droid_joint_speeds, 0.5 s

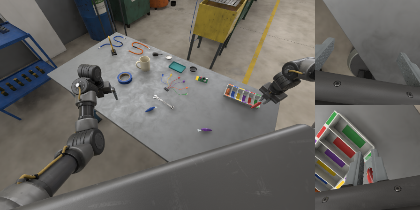R joints 78 77 -115 67 -52 -2 -17, 377 -762 86, 4 -24 -97, -98 -19 0, 15. L joints 37 -9 1 74 -22 -112 25, 613 161 117, 0 0 -100, 0 -100 0, 110. Torso joints 898. Base. Camera 118 -19 721, 53 -14 -84, -26 -97 0

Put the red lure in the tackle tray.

[-0.08, -0.23, -0.09, -0.44, 0.48, 0.25, -1.01, 0.94, 0.00, 0.00, 0.00, 0.00, 0.00, 0.00, 0.00, 0.00, 0.000, 0.000, 0.000, 0.000]
